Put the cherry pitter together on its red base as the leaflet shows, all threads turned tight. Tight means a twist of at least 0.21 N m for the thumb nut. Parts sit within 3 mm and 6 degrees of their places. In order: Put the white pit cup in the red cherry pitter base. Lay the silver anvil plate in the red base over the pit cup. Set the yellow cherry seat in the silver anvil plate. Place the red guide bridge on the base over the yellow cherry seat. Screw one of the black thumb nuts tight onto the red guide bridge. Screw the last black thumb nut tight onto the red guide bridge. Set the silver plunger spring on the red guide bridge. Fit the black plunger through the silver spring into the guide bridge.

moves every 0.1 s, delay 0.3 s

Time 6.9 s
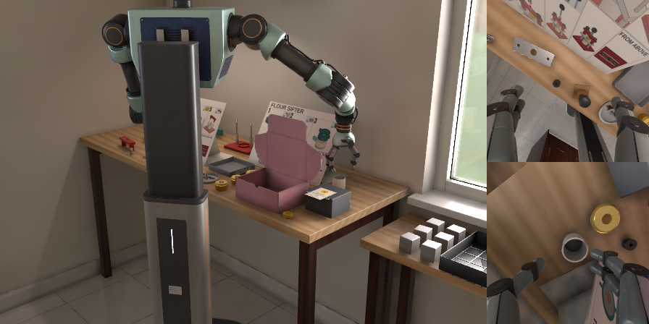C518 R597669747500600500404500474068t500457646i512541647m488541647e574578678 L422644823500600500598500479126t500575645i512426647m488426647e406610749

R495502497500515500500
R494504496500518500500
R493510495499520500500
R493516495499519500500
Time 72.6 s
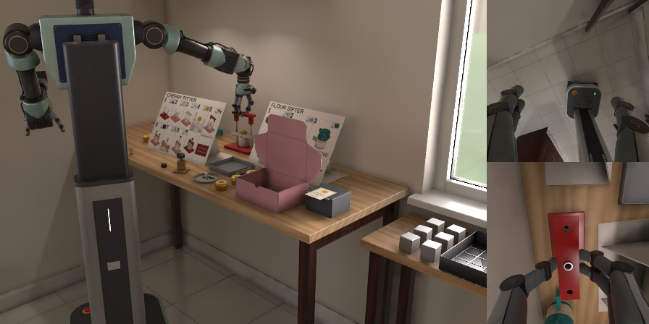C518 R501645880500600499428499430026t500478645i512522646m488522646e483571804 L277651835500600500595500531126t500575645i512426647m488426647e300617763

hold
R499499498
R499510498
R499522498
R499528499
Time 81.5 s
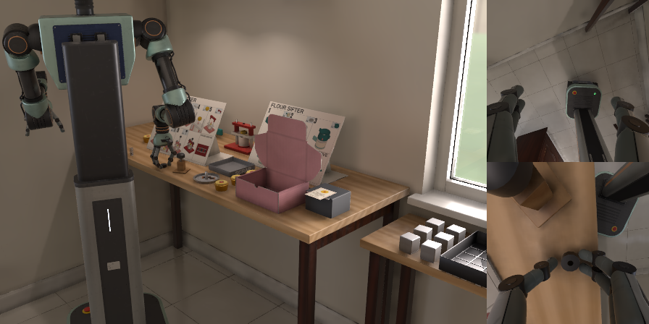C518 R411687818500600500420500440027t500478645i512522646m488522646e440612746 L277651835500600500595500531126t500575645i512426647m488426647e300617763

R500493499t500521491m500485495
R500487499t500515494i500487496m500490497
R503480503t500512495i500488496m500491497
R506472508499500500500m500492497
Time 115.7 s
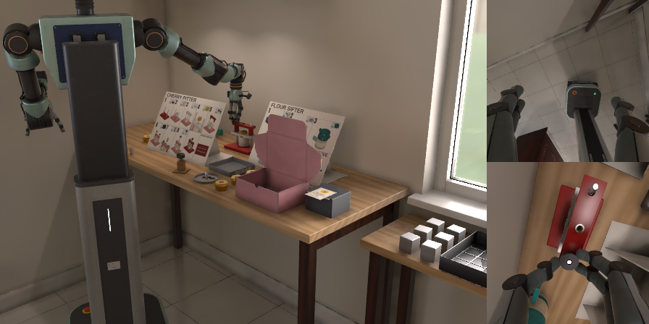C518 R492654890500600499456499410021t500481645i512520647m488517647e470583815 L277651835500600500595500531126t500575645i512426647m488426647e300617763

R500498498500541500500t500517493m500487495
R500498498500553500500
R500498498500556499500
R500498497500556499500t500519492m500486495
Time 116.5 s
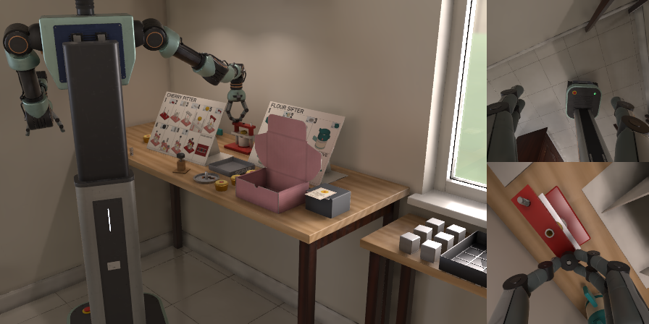C518 R493654890500600500401500489017t500482645i512517646m488515646e470583814 L277651835500600500595500531126t500575645i512426647m488426647e300617763

R498498496500557500500
R498498497500556500500i500479492
R497498497500555500500
R497498497499556500500
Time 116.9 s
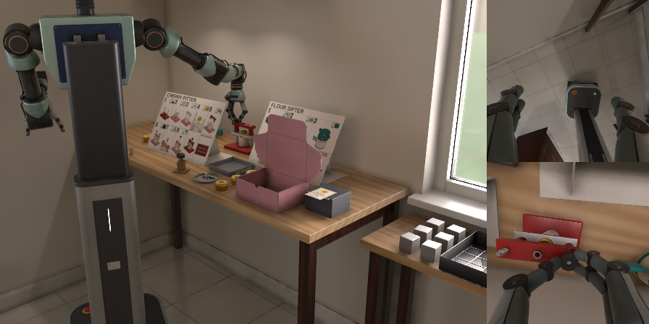C518 R493654889500600500425500566016t500483644i512517646m488515646e471583813 L277651835500600500595500531126t500575645i512426647m488426647e300617763

R497498497499556500500
R496498498500557499500
R496498498500556499500
R496498498500557500500
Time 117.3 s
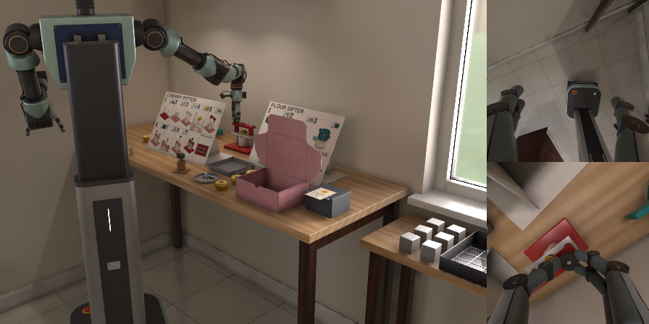C518 R493655889500600500485500599016t500483644i512517646m488515646e471583813 L277651835500600500595500531126t500575645i512426647m488426647e300617763

R496498499500556500500
R497498499500556500500
R497498500500556500500
R497498500500557500500
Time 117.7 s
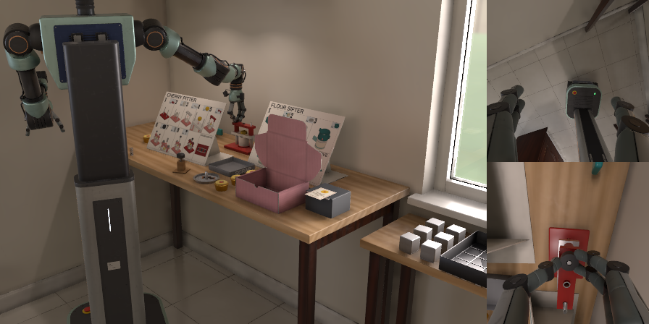C518 R492655889500600500571500571016t500483644i512517646m488515646e471583812 L277651835500600500595500531126t500575645i512426647m488426647e300617763

R497498500500556500500
R498498500500549500500
R498498500500541500500
R498498500500538500500
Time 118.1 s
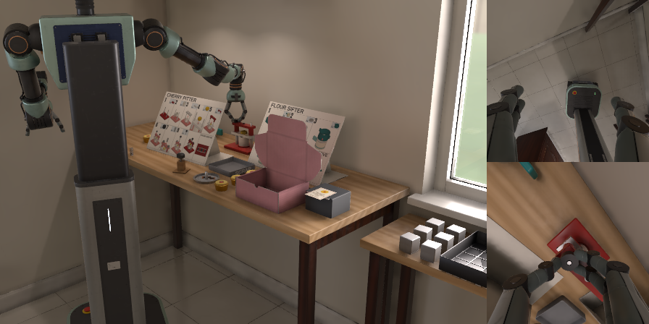C518 R492655889500600500600500497016t500483644i512517646m488515646e471583813 L277651835500600500595500531126t500575645i512426647m488426647e300617763

R498498499500538500500
R498498499500538500500t500523488m500480491
R498498499500536500500
R497498498501524500500
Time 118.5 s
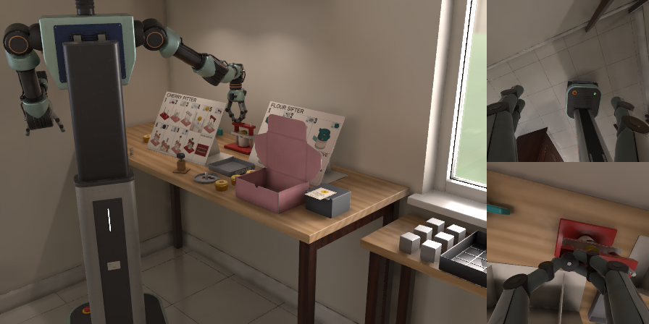C518 R492655889500600499585499447016t500483644i512516646m488516646e470583814 L277651835500600500595500531126t500575645i512426647m488426647e300617763

R497498498
R497498498500503501500
hold
hold
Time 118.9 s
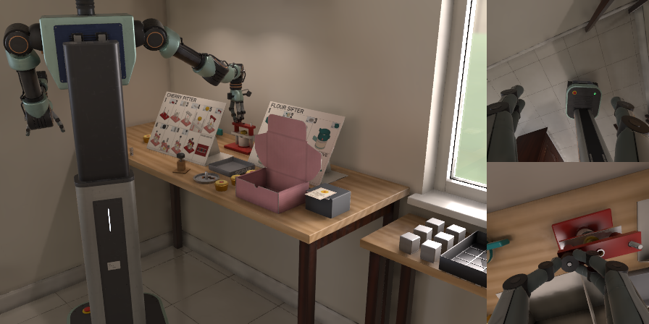C518 R492655890501600500551500414016t500483644i512515646m488517646e470583814 L277651835500600500595500531126t500575645i512426647m488426647e300617763

Rt500519492i500485494m500482493
Rt500508497i500494498m500493498
Rt500499500i500501500m500501500
Rt500498500i500502500m500502500
Rt500497500i500503500m500502500
R496498497t500497500i500504500m500503500
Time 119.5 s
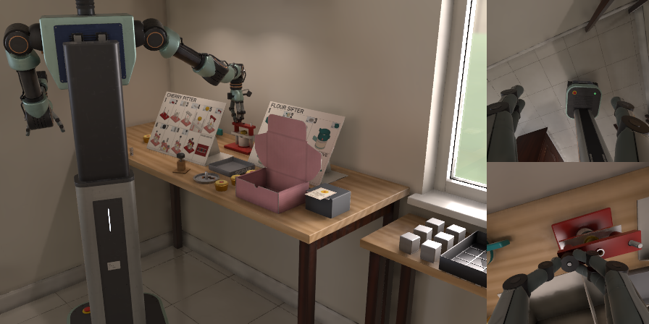C518 R492655890500600500551500414017t500483644i512515646m488518646e470583814 L277651835500600500595500531126t500575645i512426647m488426647e300617763

hold
Rt500500499
hold
Rt500501500i500499499
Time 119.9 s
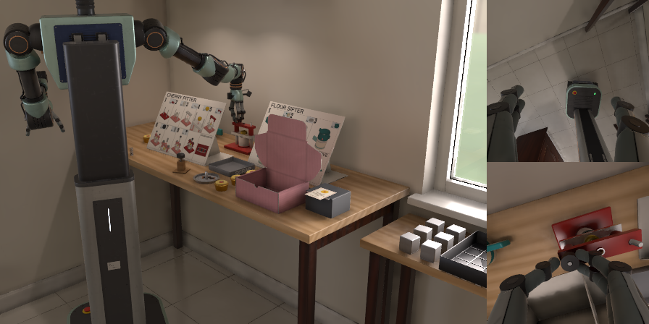C518 R492654890500600500550500413025t500479644i512521647m488521647e470583814 L277651835500600500595500531126t500575645i512426647m488426647e300617763

hold
hold
Ri500498499
R499497498t500499500
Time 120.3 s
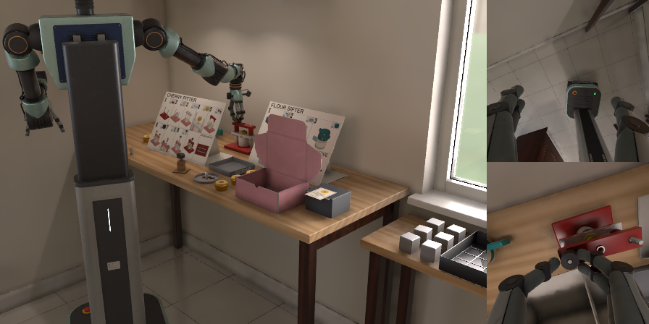C518 R491654890500600500550500413026t500479644i512522646m488523647e470583814 L277651835500600500595500531126t500575645i512426647m488426647e300617763

R500492499
R500485499
R497476498500499499500
R494470497500498498500t500497500i500504500m500503499
R487463497501496495500t500496501i500505501m500503500
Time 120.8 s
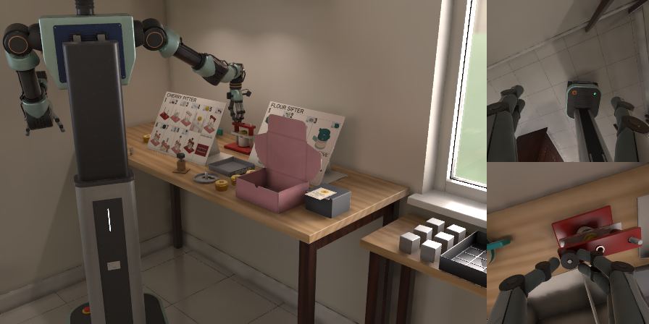C518 R492654890500600500550500413026t500479644i512521646m488523647e470583814 L277651835500600500595500531126t500575645i512426647m488426647e300617763

R479458496501493493500t500495501i500505501m500503500
R474457494501492492500t500495501i500505501m500503500
R473457495501491491500t500495500m500504500
R476462495501492492500t500495500i500504500m500504500
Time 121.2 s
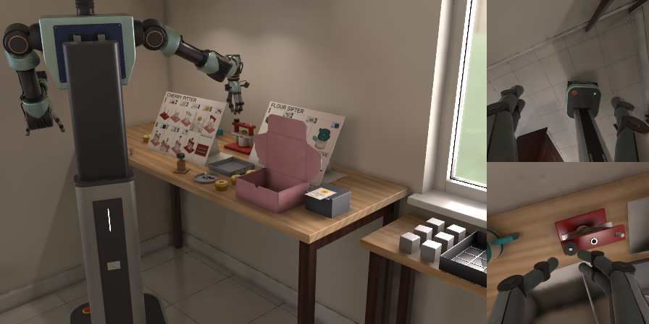C518 R490644890502600500552499414029t500477644i512522645m488524646e476578810 L277651835500600500595500531126t500575645i512426647m488426647e300617763

R481468496501494494500i500503500
R486476497501495496500
R490482498501496497500
R494490497
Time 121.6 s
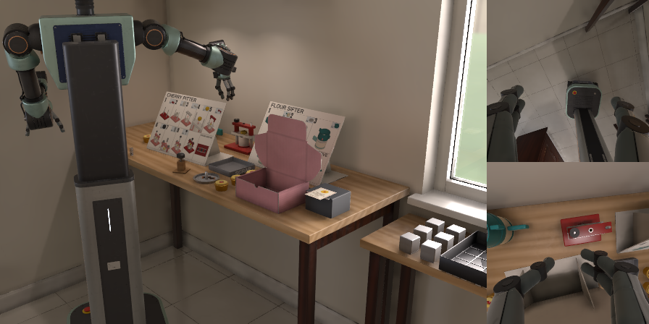C518 R479625888516599503562493422040t500471645i512528647m488528646e481572808 L277651835500600500595500531126t500575645i512426647m488426647e300617763

hold
hold
hold
hold
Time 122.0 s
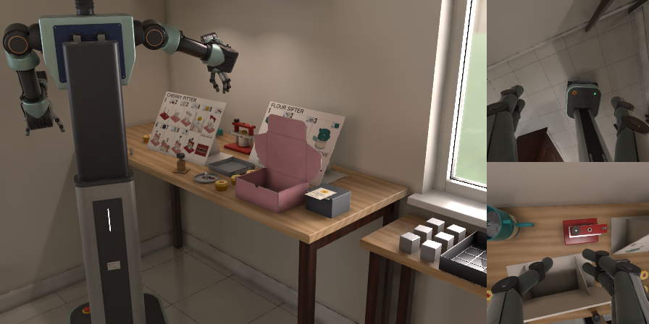C518 R474617888521598506566490425044t500469645i512529646m488529646e482569808 L277651835500600500595500531126t500575645i512426647m488426647e300617763

hold
B497499500
B492497501
B486494503
R502497496 B480491504
B473488504
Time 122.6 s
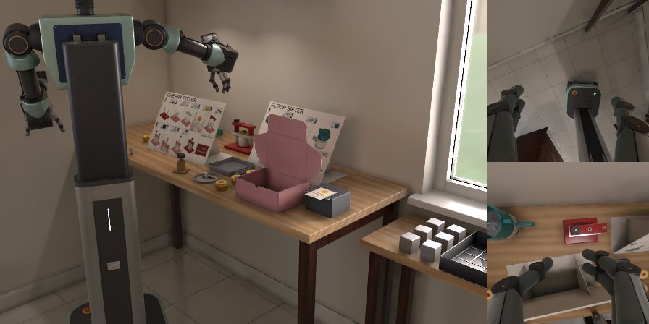C518 R474618888520598505566490425044t500469645i512530646m488530646e482570808 L277652835500600500595500531126t500575645i512426647m488426647e300617763

B468486504
B462484506
B457482507
B452480507
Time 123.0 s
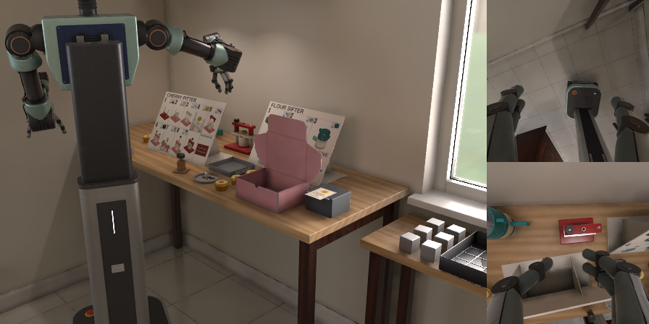C518 R479617883520598505567490426044t500469645i512530646m488530646e487569802 L281652828500600500595500531126t500575645i512426647m488426647e306618756

B447477508
B445475509
B441474509
B438473509
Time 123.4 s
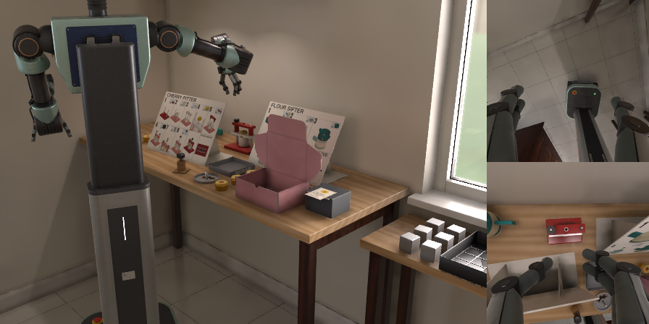C518 R489617870520598506568490427044t500469645i512530646m488530646e498569790 L293652812500600500594500533126t500575645i512426647m488426647e319617740

B436472510
B434471511
B431471511
B431471510
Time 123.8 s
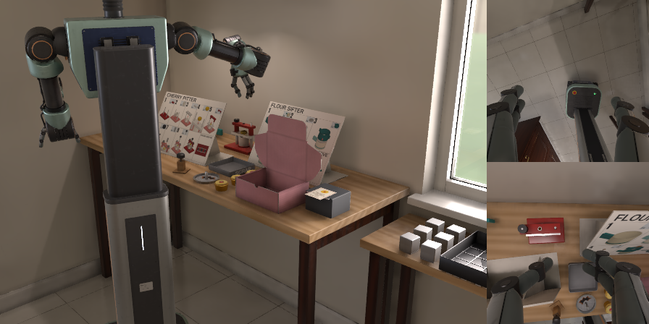C518 R504617853520598506570490429044t500469645i512530646m488530646e515569773 L309651790500600500593500536126t500575645i512426647m488426647e337617719

B430470511
B432470511
B433470511
B434471510
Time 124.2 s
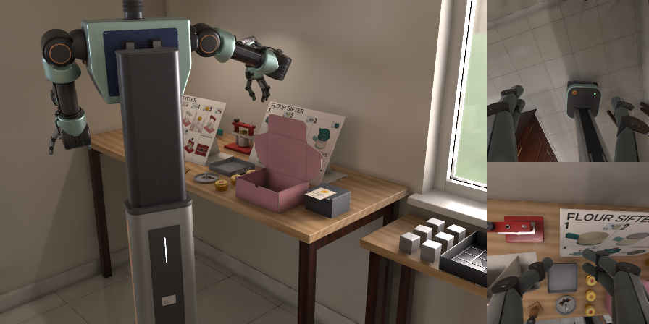C518 R520617834520598507572490431044t500469645i512530646m488530646e534569755 L328652764500600500592500539126t500575645i512426647m488426647e358617694

B435472510
B439474509
R499498497 B443475509
B446476508
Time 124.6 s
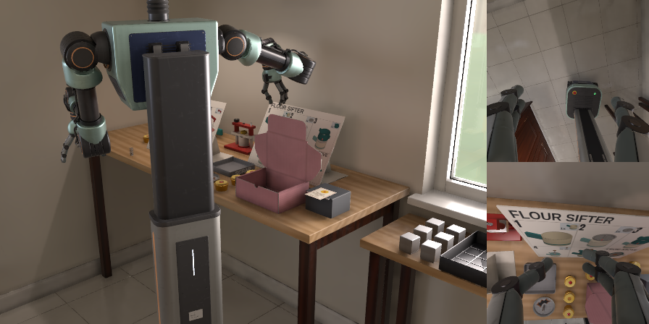C518 R538617816520598508574490434044t500469645i512530646m488530646e554570737 L348651740500600500591500542126t500575645i512426647m488426647e380617671

B451478508
B454480507
B459483506
B465485505
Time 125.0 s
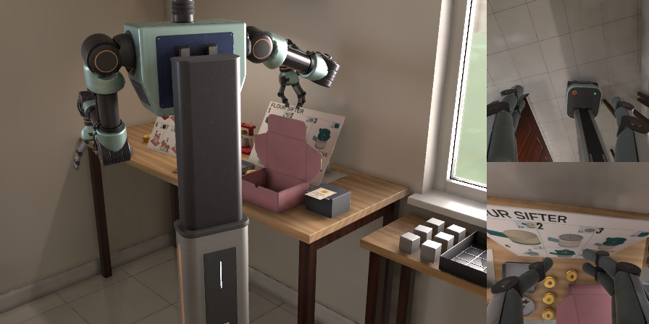C518 R554617799519598508576491436044t500469645i512530646m488530646e572570722 L366651719500600500590500544126t500575645i512426647m488426647e399617652

B470487505
B477490504
B482493503
B488495502
